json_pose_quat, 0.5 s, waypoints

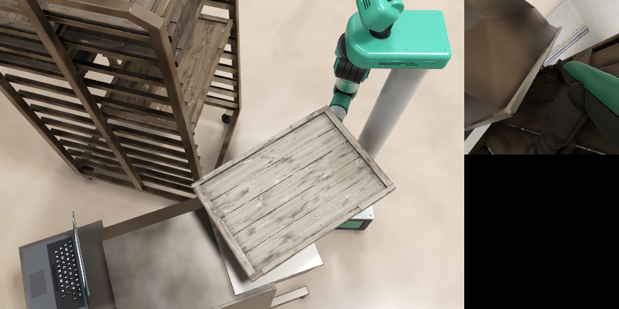R 318 393 1091, 89 38 26, -38 93 -5, 119, tips 22 -45 130, 30 160 130, 6 160 131. Camera 434 1003 2758, 5 -43 -90, -100 -4 -4
{"arm": {"position": [0.318, 0.393, 1.091], "rotation": [0.783, -0.136, 0.591, 0.137], "gripper": 0.119, "thumb": [0.022, -0.045, 0.130], "index": [0.030, 0.160, 0.130], "middle": [0.006, 0.160, 0.131]}}

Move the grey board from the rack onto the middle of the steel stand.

{"arm": {"position": [0.306, 0.379, 1.093], "rotation": [0.761, -0.191, 0.584, 0.207], "thumb": [0.014, -0.043, 0.130], "index": [0.030, 0.159, 0.131], "middle": [0.000, 0.159, 0.133]}}
